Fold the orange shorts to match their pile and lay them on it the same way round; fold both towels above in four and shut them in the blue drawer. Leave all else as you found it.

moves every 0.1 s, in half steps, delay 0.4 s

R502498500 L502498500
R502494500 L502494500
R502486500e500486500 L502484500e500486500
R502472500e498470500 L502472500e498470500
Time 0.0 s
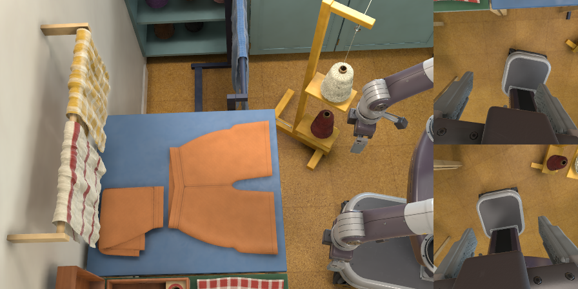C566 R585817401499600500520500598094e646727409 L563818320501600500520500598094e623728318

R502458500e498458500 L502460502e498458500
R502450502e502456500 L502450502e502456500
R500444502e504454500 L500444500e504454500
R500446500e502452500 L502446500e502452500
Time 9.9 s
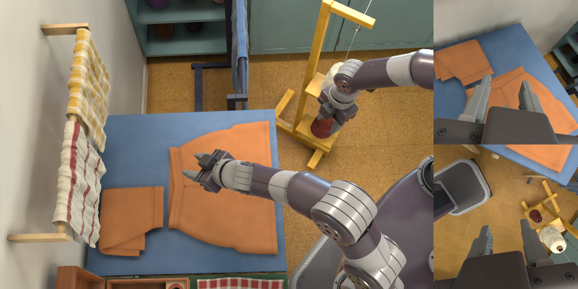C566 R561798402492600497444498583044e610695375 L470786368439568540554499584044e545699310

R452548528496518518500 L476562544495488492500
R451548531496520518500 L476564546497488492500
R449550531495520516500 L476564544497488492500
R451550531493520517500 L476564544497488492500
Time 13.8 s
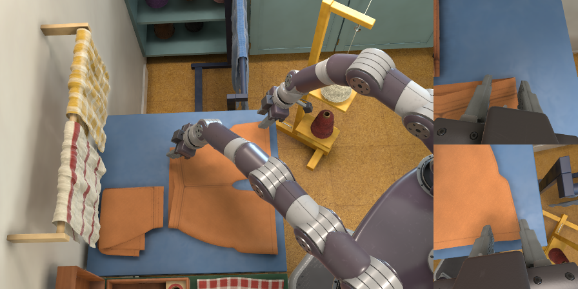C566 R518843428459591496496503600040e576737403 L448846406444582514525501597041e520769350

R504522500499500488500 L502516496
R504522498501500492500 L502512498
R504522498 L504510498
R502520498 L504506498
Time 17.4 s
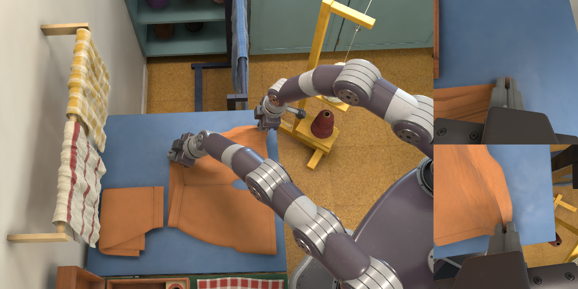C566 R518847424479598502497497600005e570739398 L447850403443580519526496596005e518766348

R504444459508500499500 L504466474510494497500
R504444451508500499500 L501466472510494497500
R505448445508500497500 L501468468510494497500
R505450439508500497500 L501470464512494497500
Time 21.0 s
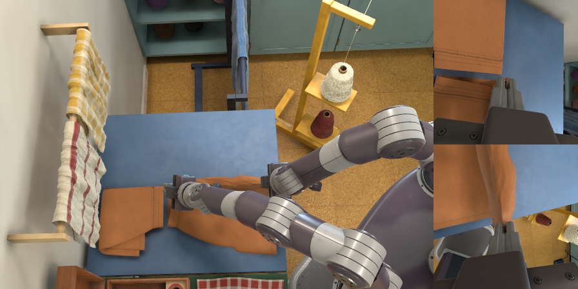C566 R521817365484594528496471596005e577712354 L447832369447575539508458591005e522744318

R498490524494500501500 L502494504
R500492524492500501500
R502496520494500501500 L502496502498500500500
R501500516494500501500
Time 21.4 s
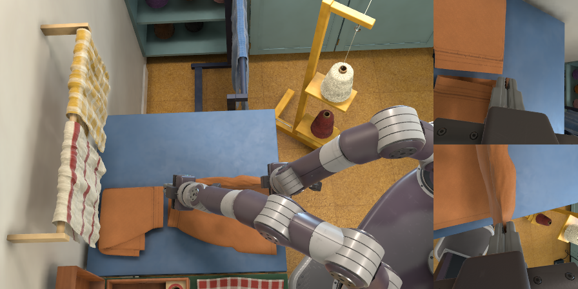C566 R521816366484595528497471596005e577712354 L447832369447575539508459591005e521742319

R501504512
R503508510496500500500
R504510504496500500500 L504498500
R504512496 L504500498502498500500
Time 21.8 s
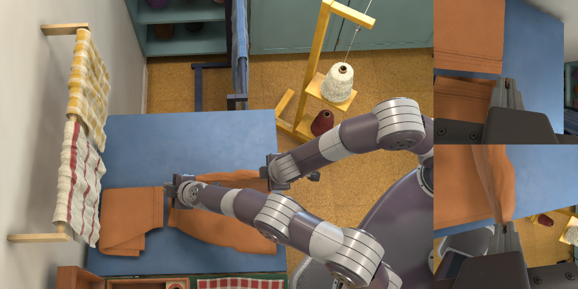C566 R520815370484596524496475597005e578711358 L447832369447575539508459591005e521742319

R503514490502500500500 L504500496
R503516484 L501500492504498500500
R504516476504500502500 L501502490504498500500
R505516469506500499500 L503504488506498499500
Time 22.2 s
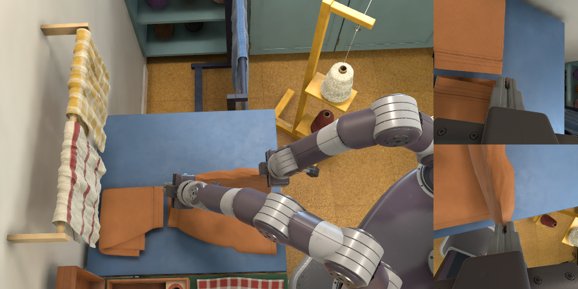C566 R520817372483596520496479598005e577711360 L447832369447575538508460591005e521742319

R507516463508500499500 L503504488506498499500
R506516457510500499500 L503506486506498499500
R506516453510500497500 L501506484508496499500
R506520453510500497500 L502508482510496499500
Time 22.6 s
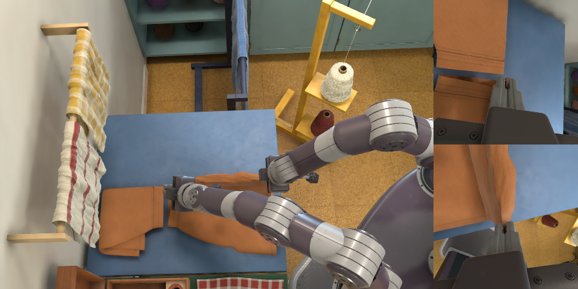C566 R520821369483596522497477597005e575713357 L447833368446575539507458590005e522743318

R506522453508502499500 L502512482510496499500e501514486
R506526455508502499500 L502514480510494501500
R506530457510500497500 L500514480508496501500
R506534459510500497500 L501514484508498499500
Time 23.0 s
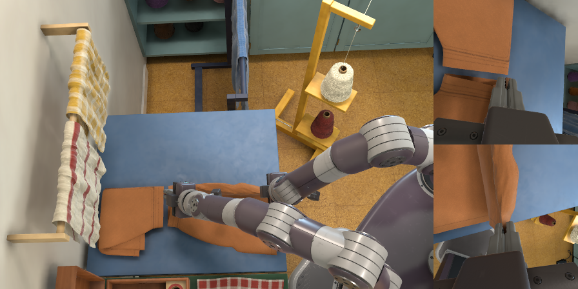C566 R521825360485595529496470595005e573717350 L447834365446573542505453588005e523745315

R507536461508500497500 L501518484510498497500
R507540463508500497500 L501520484510498499500
R505540467508500499500 L501520484510498499500
R505540471508502499500 L501520486508496499500
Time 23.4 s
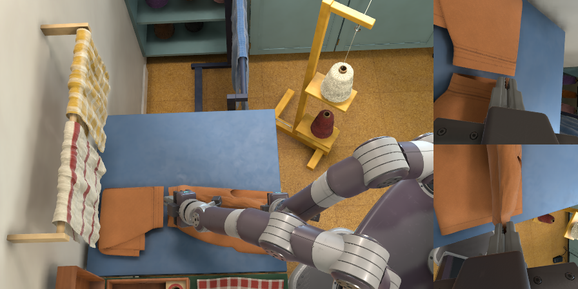C566 R521831350486592536497464593005e570723341 L447837360445570545502447585005e524749311

R506538473508500499500 L501522490508494499500
R506536477506500499500 L499520492508494501500e493522495
R507532483504500500500 L499518492506496501500
R507528487 L499516494504498502500
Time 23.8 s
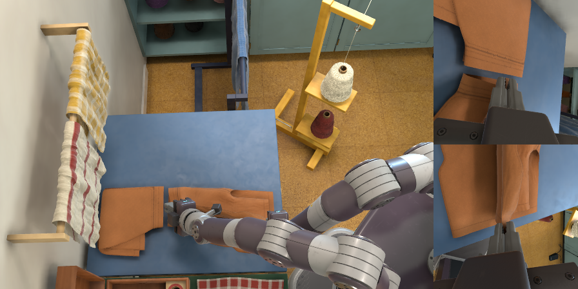C566 R521839342487590542497458591005e568732333 L447842357446568549501441581005e523753309

R507524491 L500514496504498502500
R505522493 L500510498
R506516497 L498506500
R506508499 L498500500502500502500
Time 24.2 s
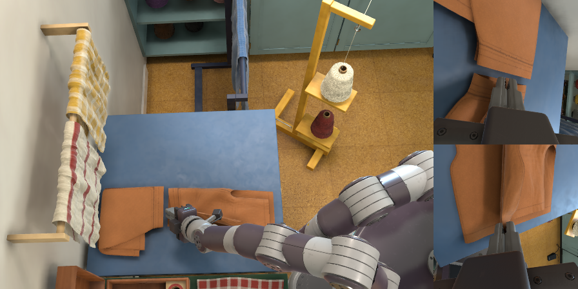C566 R522847337487588546497453588005e566741327 L447847354444566551498437578005e522757307

hold
hold
hold
hold
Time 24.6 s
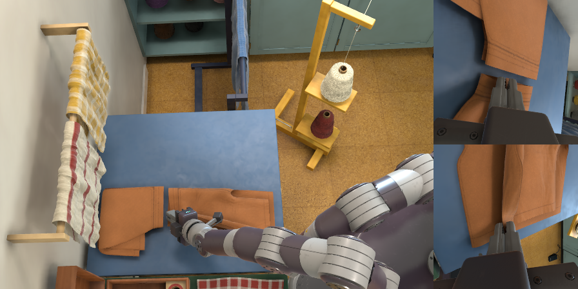C566 R522852335487588546497453588005e565745326 L447850354444565552497436577005e522760307

R506498501500500498522 L500496502500498500521
R506496501 L500494502
R504494502 L502494502
R504490500 L504490500
R504484496 L510486495
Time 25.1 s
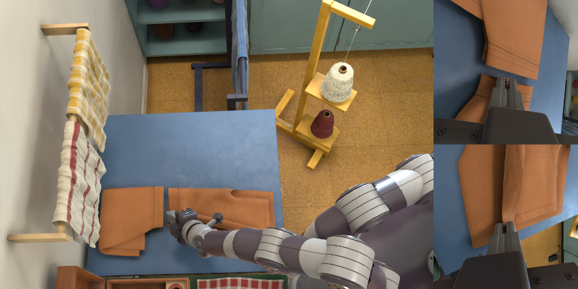C566 R522852335487588546497453588005e565745326 L447850353444564553498436576005e521761306

R503478492 L513482491
R505474488 L517476486
R507470485e504492498 L519472484e507468491
R507468487e510480495 L519470484e505464491
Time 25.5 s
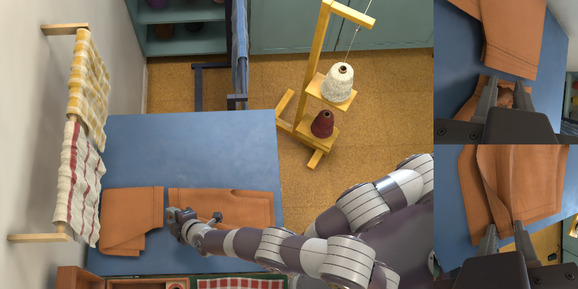C566 R522851335487588546497453588027e565744326 L447849353444564552497436576026e522760307

R505468490e506486497 L519470486e505466491
R503468488e504492500 L519470486e505466491
R507468487e506496499 L519472484e505464491
R507464487 L519468484
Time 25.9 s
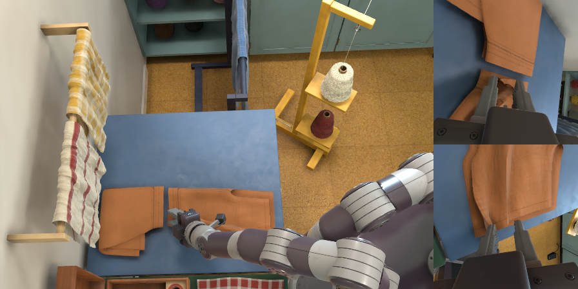C566 R523846333488588546497453588027e567741325 L450845351444564552497436576026e524755305

R507468489 L519468486
R503480494 L513478491
hold
hold
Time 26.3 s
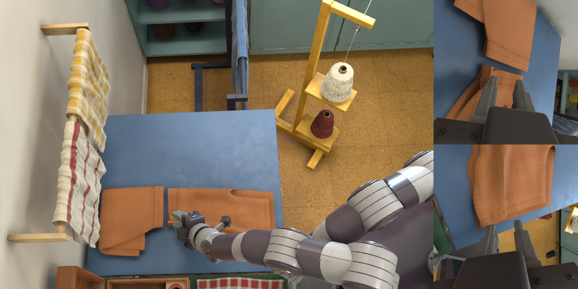C566 R523840330488588546497453588027e570737325 L453839347443564552497436576026e526747303

hold
Re491498495
Re491498495
R504498502 L504496502
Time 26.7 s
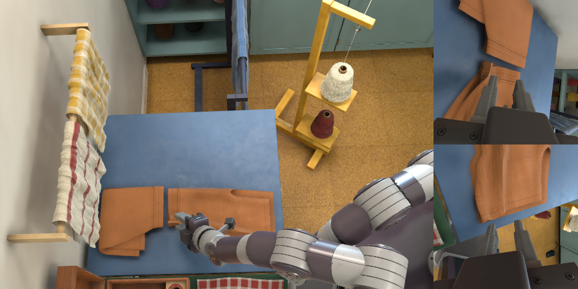C566 R524835328487588546497453588027e572734325 L456835345444564552497436576026e528743302

R504498502 L504496504
hold
Re493498493 L502498502
Re493498493
Re493498493
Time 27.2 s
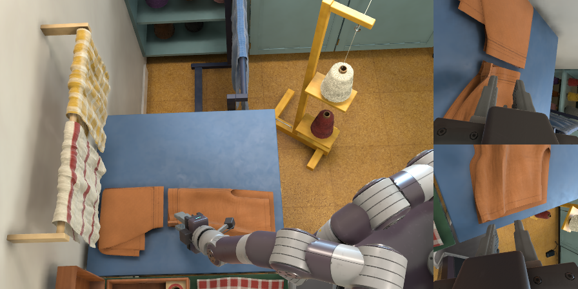C566 R524835328488588546497453588027e572734325 L456835345444564552497436576026e528743302

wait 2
R502498504500500500514 L504496504498504502514
R501498508500498500500 L507496505498508504500
R499496512498496502500 L509496507498510504500
R499496512498496502500 L509496507496510504500
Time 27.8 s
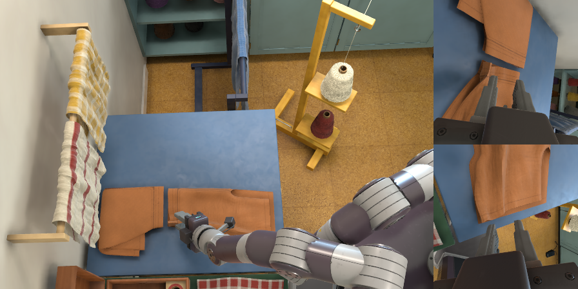C566 R524835329488588546497453588027e572734325 L456835346444564552497436576026e528743302

R501496512498496500500 L509496507496510504500
R499496512498496500500 L509494507496510504500
R499496512498496500500 L509494509496512504500
R499498514498494500500 L509494509496512504500
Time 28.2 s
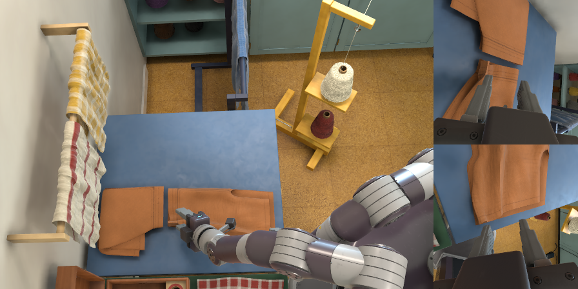C566 R523835330486588545495454589041e572733326 L457834347445564554503437577040e528743302

R499498516498494502500 L511496511496514504500
R500496518498494502500 L511496511497516506500
R498494518496494500500 L511496511495516507500
R496494520496492500500 L513494513495516509500
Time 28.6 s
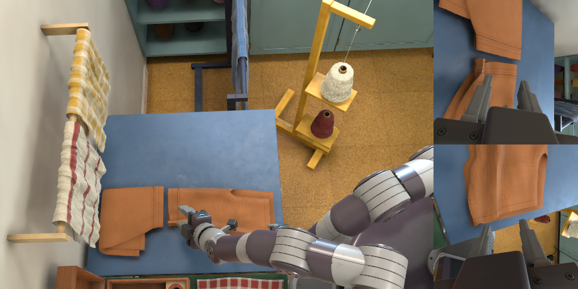C566 R523835333485589544492455589041e572732328 L458834349448563557512439579040e528742302

R496494522496492502500 L515494515495518509500
R496494524496492502500 L515492515493522509500
R496496526496492500500 L515492515493522509500
R494494527496490500500 L516494517493522509500
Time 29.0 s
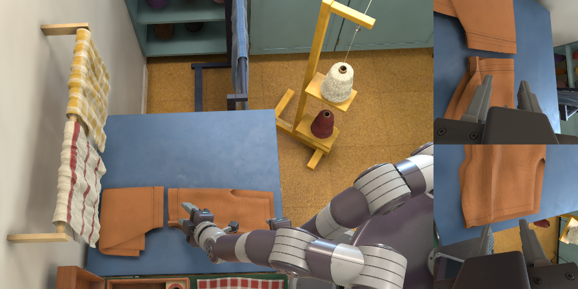C566 R522834337482590541488457590041e572729331 L460833351451563560523443579040e528742302

R497494528496490502500 L516494519493526511500
R495492531494490503500 L518492518493528511500
R495494531494488501500 L520492518491528511500
R495494533494488503500 L520494520491528511500
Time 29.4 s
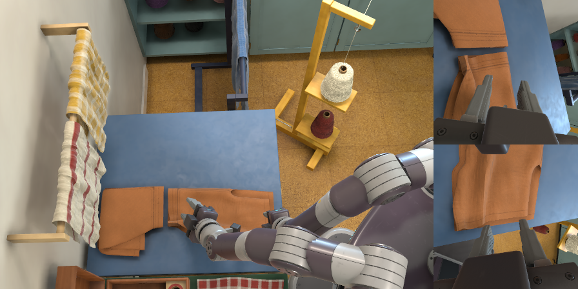C566 R520834342479591537483460590041e572727335 L463832354457563564539449577040e528741302

R495492535494488503500 L520492520491530511500
R493492537494488503500 L522492520491530513500
R491492537494488503500 L522492522489532513500
R493492537494486501500 L522492522489532513500
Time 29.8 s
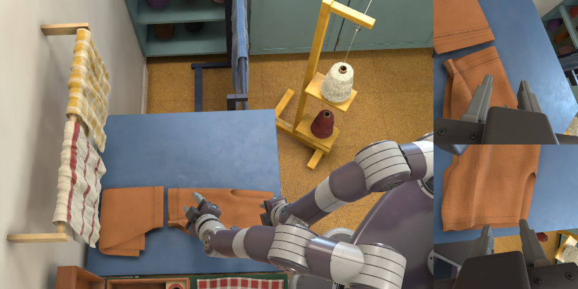C566 R518833349475592531475463590041e572724341 L466831358465565568558458570040e527740303

R491492539494486503500 L522492522489534513500
R493492539494486503500 L522492522491534513500
R493492539494486503500 L522492522491534515500
R493492539494486503500 L524492522489534515500
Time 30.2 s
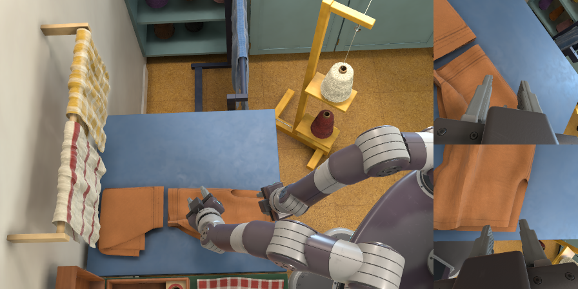C566 R516831357471593524467467588041e572722348 L471830363475567570576469557040e527739305

R491492539494486503500 L524492522489534513500
R491492539494486501500 L524492522489534513500
R493492539494486501500 L522492520489534513500
R493492539494488503500 L522492520489534513500
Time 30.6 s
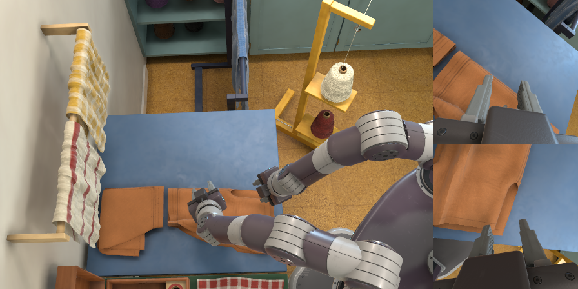C566 R514830365468593517458470586041e572720356 L475829368486570570591481538040e526738307

R493492537494488503500 L520494520489532513500
R493492537494486503500 L520494518491530513500
R493492535494486503500 L520492518491530513500
R495492533494488503500 L520492518491530513500
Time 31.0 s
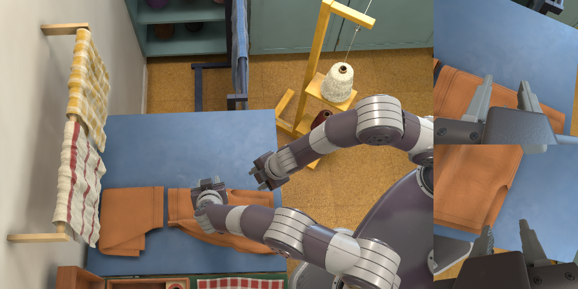C566 R512829374466594509450474582041e572718364 L479828372496575566599493514040e526737310

R495492531494488503500 L520492516491528511500
R495492531496488502500 L517494514491526511500
R497494528496488502500 L515494515493526511500
R496494526496490500500 L515494515493524509500
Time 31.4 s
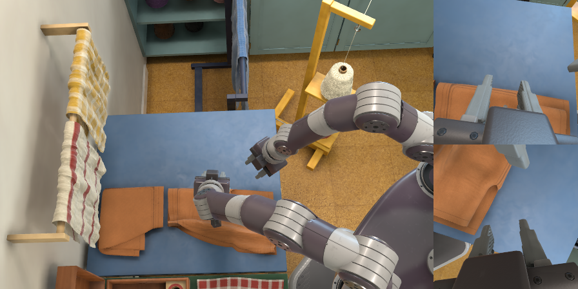C566 R510828381464593502443477579041e572719371 L483827376503580560600503491040e526735314

R496494524496490500500 L515494513493522509500
R496494524496490502500 L515496511493520509500
R498494522496492502500 L513494511495520509500
R498494520496494502500 L511494511495518509500
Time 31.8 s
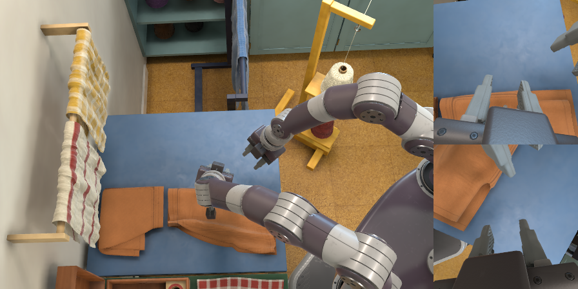C566 R509826388463593495436479574041e573720377 L486826380508584554595510471040e526735317

R498496518498494500500 L511496509495516507500
R499496516498494500500 L511496507497516506500
R497496516498494502500 L509496507496514504500
R497496514498494502500 L509496507496512504500
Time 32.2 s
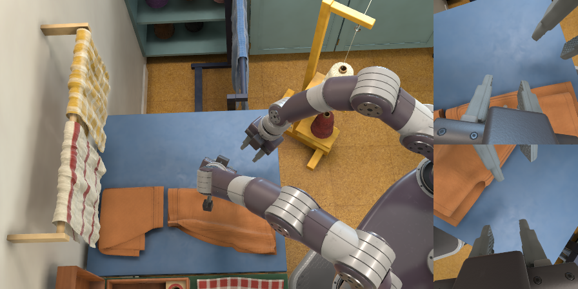C566 R507825393463592490432480571041e573721382 L489825382510587548589514456040e527734320

R499496512498494500500 L509496505496512504500
R501496512498496500500 L509496505496510504500
R499496512498496500500 L509496505496510504500
R499496510498496500500 L509498505496510504500
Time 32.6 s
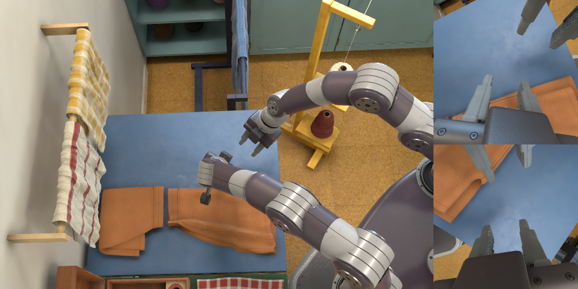C566 R506825397463592487429481568041e573723385 L491825384512589544583516446040e527734322

R501496508 L506496503498508504500
R501496508498498502500 L504496504498508504500
R501498506 L504496502
hold
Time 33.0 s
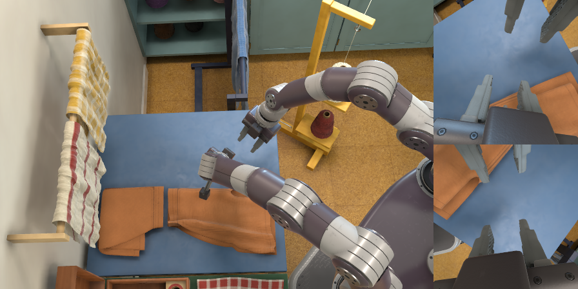C566 R506824400464592484426482565041e573724387 L492825385512591541578517439040e528734324

hold
hold
hold
hold
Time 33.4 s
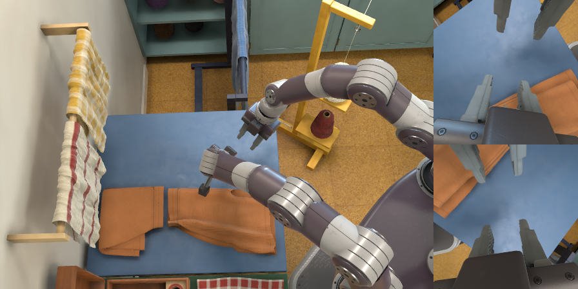C566 R505824401463591483426482564041e573725389 L493824386512591539575518436040e528734325

R502498498 L502500498
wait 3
B501499503
B504494511
B510488522
B515482534
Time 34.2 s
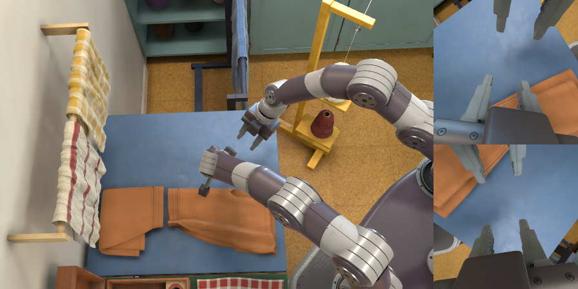C566 R505824401463591483426482564041e573725389 L493825386512591539575518436040e528734325

B520477545
B524473554
B528469562
B531466570
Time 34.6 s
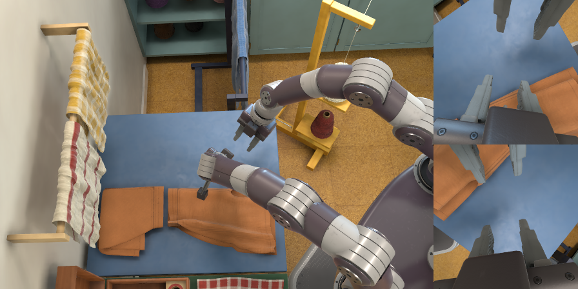C566 R502824400464591481423482561041e570725390 L489824384510591540578518439040e528734325

B534463575
B536462578
B536461579
L500498500 B535462577
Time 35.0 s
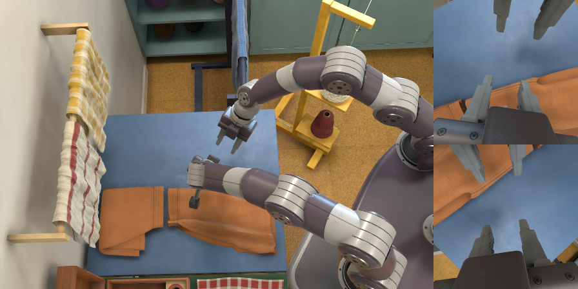C566 R488824396468591475414482547041e558725398 L478824379504591541587518453040e527734327

B534463575
B532465570
B528468564
R502498498 B524473555
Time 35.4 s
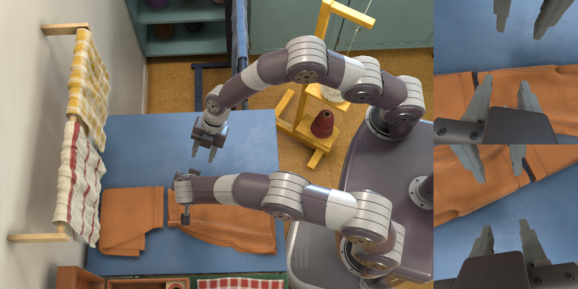C566 R470824388474591468405482526041e539725405 L465825368494591540595517475040e524734329

B521477547
B516482536
B511487525
B505493513
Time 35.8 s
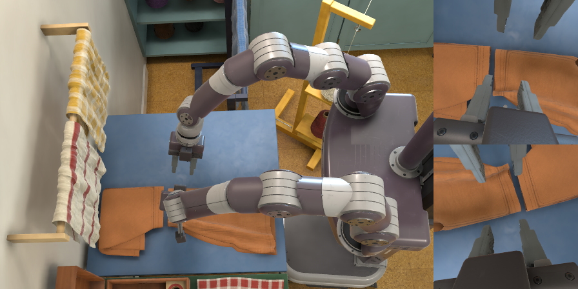C566 R456824377481591464402482506041e520725408 L456825357486591538598517495040e522734330

hold
hold
hold
hold
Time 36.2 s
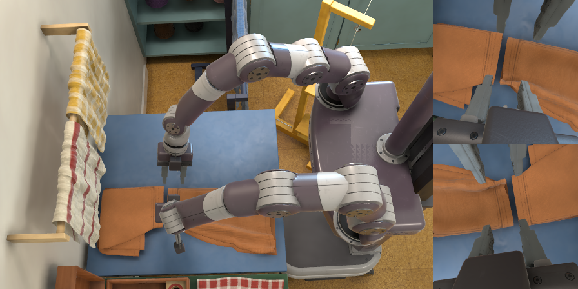C566 R451824370485591462402482496041e509725407 L452825350482591537598517504040e520734330

hold
hold
hold
R504502502 L502502502
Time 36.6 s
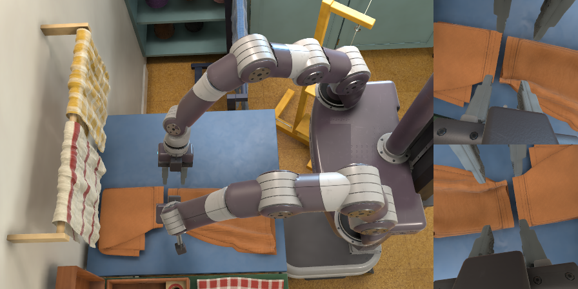C566 R451824370485591462402482496041e509725407 L452824350482591537598518504040e520734330

R503524506502500496500 L501522512500500496500
R503546512503500492500 L502546522497500490500
R501552514503502490500 L500556524497500488500
R501550512503502490500 L500554522497502490500
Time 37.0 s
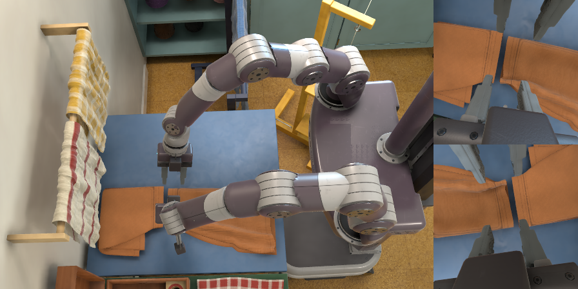C566 R451824370485591462402482496041e509725407 L452824350482591537598518504040e520734330

R503544510503502490500 L504548518497502490500
R505538506503502490500 L505542514497500490500
R504532504503500492500 L503540508497500492500
R502528502501500494500 L500538504498500496500
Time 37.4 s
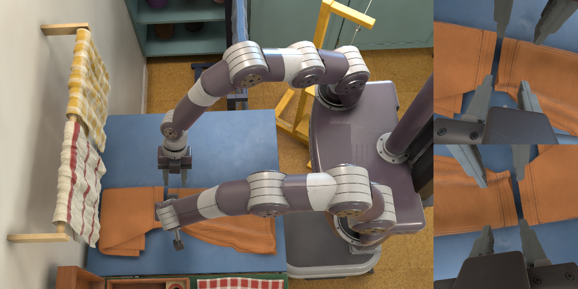C566 R451834372491593464401489496041e505731407 L452834354489593535599511504040e516740332

R500524502502500496500 L502536502498498496500
R502522502504500496500 L500532502496500496500
R502518500504500496500 L502526502496500496500
R502516500504500498500 L502520500498500496500
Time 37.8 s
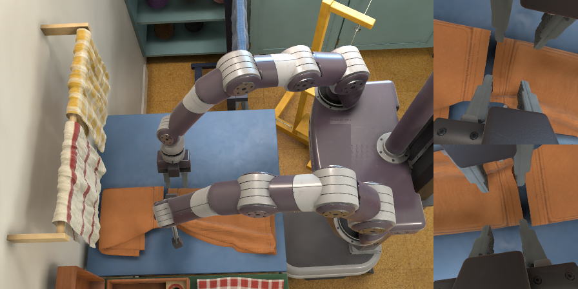C566 R451842373497594466400496497041e501738406 L452844357495594534600504503040e511748334

R504514498 L502512496
R503512494 L503506492
R503510490500500500500 L505500486
R501508490 L504500482
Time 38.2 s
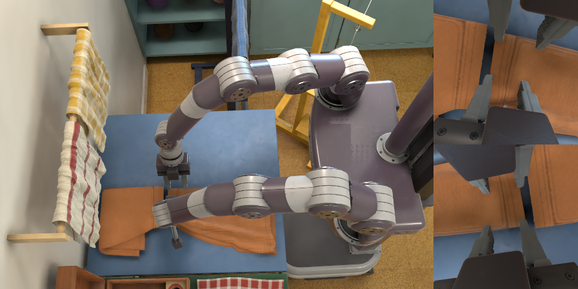C566 R451847373500595468400499497041e499744406 L452851357498595531600501503040e508754335

R501506492 L502502482
R501508494 L501502486
R502510496 L501502492
R502510498 L504504496
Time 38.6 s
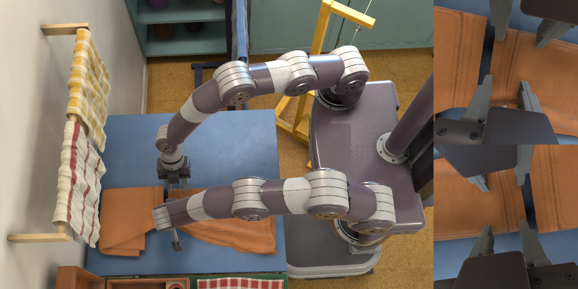C566 R451850372501595469400500497041e498746404 L452852354499595531600500503040e507755334

R502510498 L504506498
R502510500 L502508500
R502512500 L502508500
R502512500 L502506500
